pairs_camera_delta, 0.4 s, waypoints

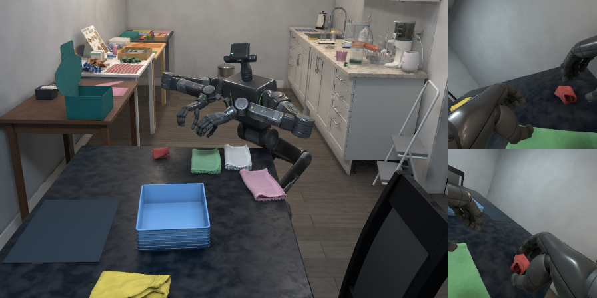R -181 -118 2231, -20 97 -9, -73 -22 -64, 47, tips 15 16 124, 21 77 125, 4 78 126, -13 78 122, -27 80 109. L -98 -74 2124, -51 81 30, 74 22 64, 46, tips 15 -16 124, 21 -77 125, 4 -77 126, -13 -78 122, -28 -80 109. Base. Camera 1632, 2 -93 -37

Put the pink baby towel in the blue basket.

R: position x=+1 y=+0 z=-1 grip=+1 thumb thumb_x=+0 thumb_y=+0 thumb_z=+0 index index_x=-1 index_y=-1 index_z=+0 middle middle_x=+0 middle_y=+0 middle_z=+0 ring ring_x=+0 ring_y=+0 ring_z=+0 little little_x=+0 little_y=+0 little_z=+0 | L: position x=+1 y=+0 z=+0 grip=+1 thumb thumb_x=+0 thumb_y=+0 thumb_z=+0 index index_x=+0 index_y=+0 index_z=+0 middle middle_x=+0 middle_y=+0 middle_z=+0 ring ring_x=+0 ring_y=+0 ring_z=+0 little little_x=+0 little_y=+1 little_z=+0 | base forward=-74 left=+95 turn_left=-4.1
